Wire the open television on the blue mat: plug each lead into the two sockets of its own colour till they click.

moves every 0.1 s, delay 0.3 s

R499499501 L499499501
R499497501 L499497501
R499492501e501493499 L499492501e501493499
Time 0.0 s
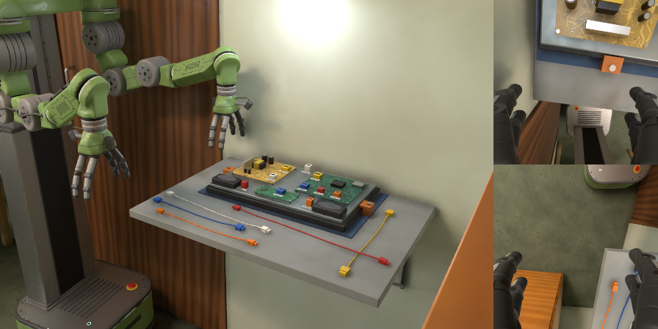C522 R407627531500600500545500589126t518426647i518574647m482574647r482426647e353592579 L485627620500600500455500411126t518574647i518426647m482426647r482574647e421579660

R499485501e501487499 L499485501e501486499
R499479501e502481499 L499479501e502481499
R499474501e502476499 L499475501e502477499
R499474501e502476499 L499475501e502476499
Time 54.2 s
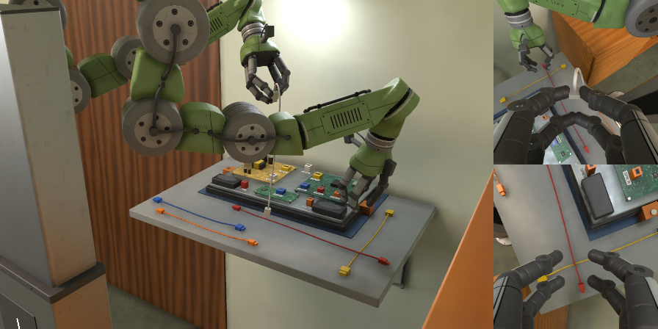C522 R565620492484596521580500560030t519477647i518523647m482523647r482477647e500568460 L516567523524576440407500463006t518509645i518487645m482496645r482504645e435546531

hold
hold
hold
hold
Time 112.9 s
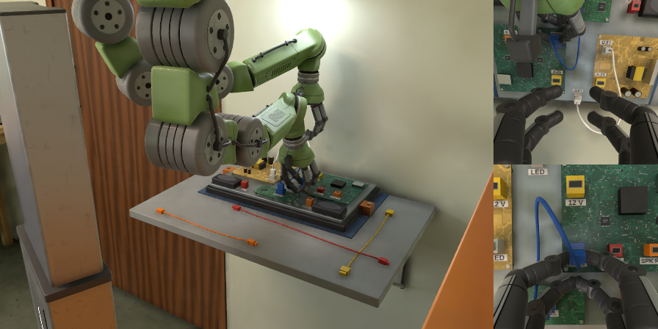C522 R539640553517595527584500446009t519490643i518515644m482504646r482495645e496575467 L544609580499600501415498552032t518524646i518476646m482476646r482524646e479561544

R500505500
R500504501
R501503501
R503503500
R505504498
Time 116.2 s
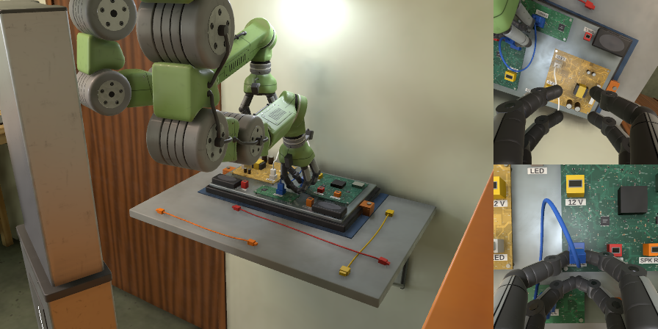C522 R539639553516596525584500446009t519490643i518515644m482504646r482495645e496574468 L511603584501600500403501524032t518524646i518476646m482476646r482524646e454564539

R502502502487500509500
R502502502487500509500
R502502502488500508500
R501503501489500507500e515483528
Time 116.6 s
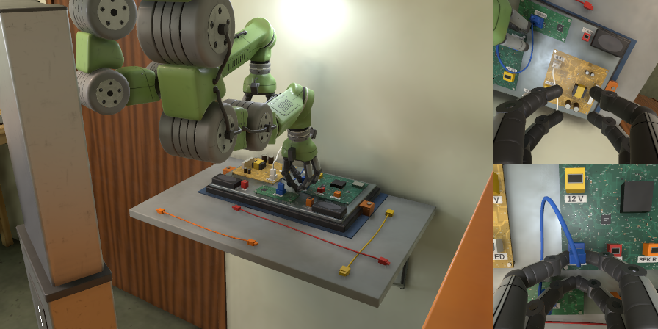C522 R540638553508599511584500446009t519489643i518515644m482504646r482495645e500570476 L511603584500600500403500524032t518524646i518476646m482476646r482524646e453562538

R500504499493500504500
R500506498497500502500e504504506 Le500500500
R499508497 L500499499500499500500
R499510497
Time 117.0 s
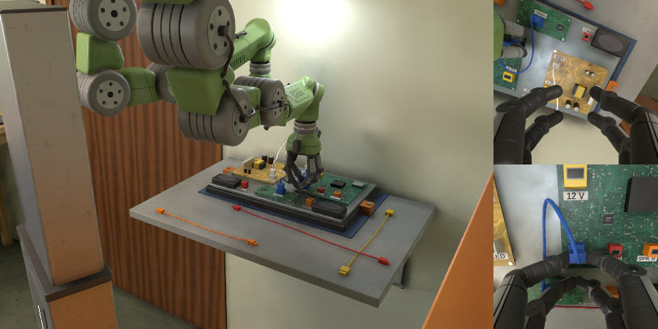C522 R540637554498600496584500446009t519490643i518515644m482504646r482495645e507561488 L511603585500600500403500524032t518524646i518476646m482476646r482524646e453562538

R499511497
R500511497
hold
R499511497
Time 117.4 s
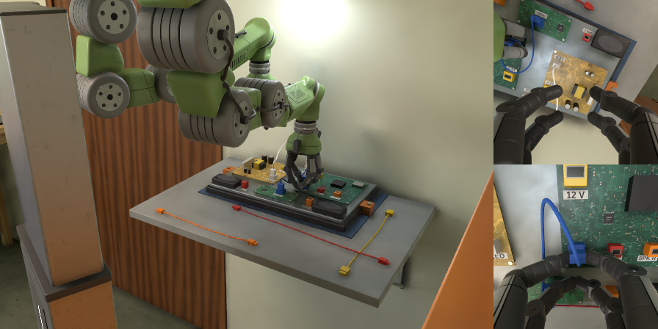C522 R540638554497600496584500446009t519490643i518515644m482504646r482495645e508562489 L511603584500600500403500523032t518524646i518476646m482476646r482524646e453562538

hold
hold
hold
hold
L502501501
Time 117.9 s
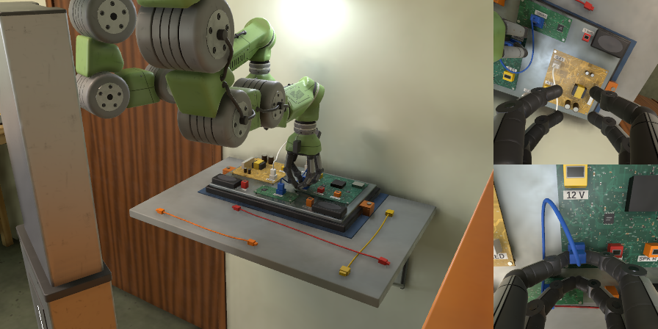C522 R540638554498600496584500446009t519490643i518515644m482504646r482495645e507562488 L511603584500600500403500523032t518524646i518476646m482476646r482524646e453562538

hold
L502501501
L501501501
hold
Rt500533478i500451463m500453454r500545458
R500506498t500515493i500475489m500475486r500523487
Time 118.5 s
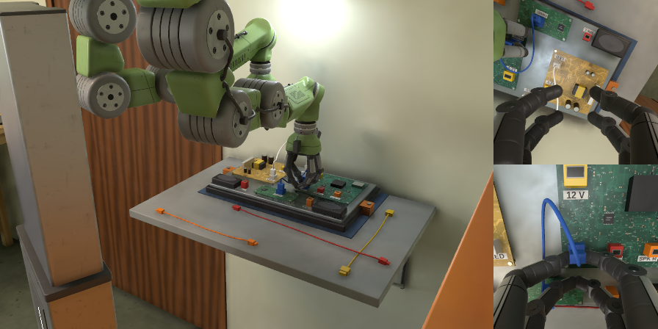C522 R540638554498600496584500446009t519490643i518515644m482504646r482495645e507563488 L511603585500600500403500523032t518524646i518476646m482476646r482524646e454562538

R500500498t500499500i500499500m500500501r500501500
R500498499t500499500i500500501m500501500r500499500
R500498499t500499499i500501500m500501499r500499499
R500498498t500499500i500501500m500501499r500499499
R500498496t500497500i500503499m500504499r500497499
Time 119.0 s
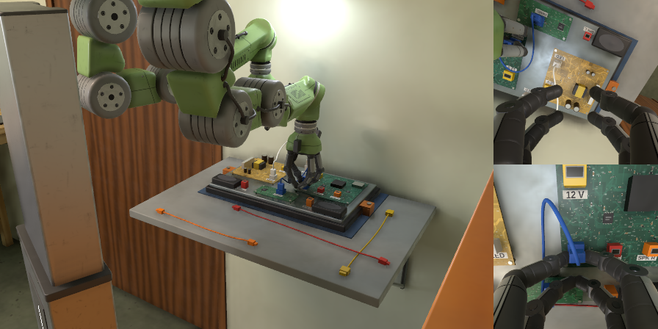C522 R540637554497600495584500446013t518487644i518516645m482505647r482493646e508562489 L512604585500600500403500523032t518524646i518476646m482476646r482524646e454562539

R500496496503500498500t500492502i500506500m500510500r500489501
R500493497507501495500t500490502i500506501m500513500r500489501
R500491497510501493500t500493502i500503501r500491501
R499490497512500492500t500499501i500500501m500507500
